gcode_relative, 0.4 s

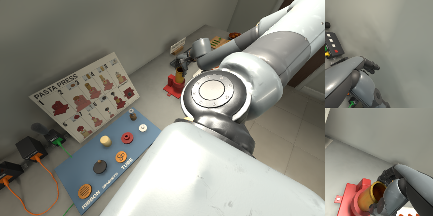R 347 -632 164, 1 1 -100, 84 -54 0, 47, tips 16 14 124, 26 77 125, 6 76 124, -14 43 56. L 475 281 495, 50 -87 4, -82 -45 36, 96, tips 17 13 122, 29 -106 123, 6 -107 125, -18 -107 121. Base. Head -56 55. Camera 90 -59 678, 32 -47 -82, -83 -56 0

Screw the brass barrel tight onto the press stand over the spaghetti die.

T1 G91 G1 X-1.6 Y0.6 Z0.1 A0.3 B0.3 C-45.9 S31.3
